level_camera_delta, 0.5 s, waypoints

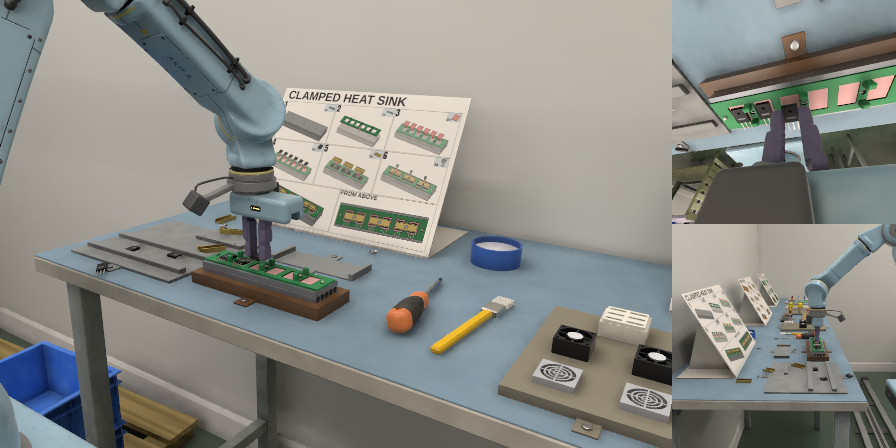R -116 278 807, 1 100 0, 83 -1 -56, 15. Base. Camera 335, 0 28 96, 100 -2 0

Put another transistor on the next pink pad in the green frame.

R501509500500500501495 B500500500
